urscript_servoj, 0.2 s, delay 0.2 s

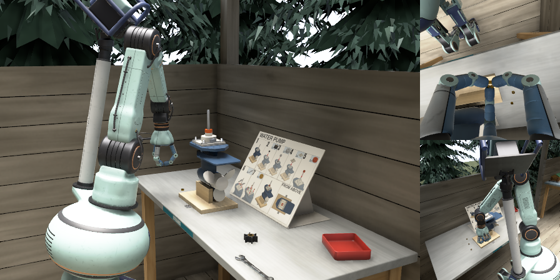R joints -49 -1 133 -14 42 16, 200 231 864, 0 -2 -100, 74 67 -2, 8, tips 0 -12 131, 10 6 132, -11 6 132. Torso joints 141. Base. Camera -430 -1376 1313, 46 87 -20, 88 -47 0
servoj([-0.8487, -0.0215, 2.3186, -0.2401, 0.7407, 0.2797])
rq_move(241)
set_thumb([0.000, -0.012, 0.131])
set_index([0.010, 0.006, 0.132])
set_middle([-0.011, 0.006, 0.132])
set_torso([0.141])
set_base([0.000, 0.000, 0.0000])

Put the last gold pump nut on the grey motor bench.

servoj([-0.7490, 0.3162, 2.1733, -0.2824, 0.5263, 0.2454])
rq_move(255)
set_thumb([0.000, -0.006, 0.128])
set_index([0.002, 0.002, 0.126])
set_middle([-0.002, 0.002, 0.126])
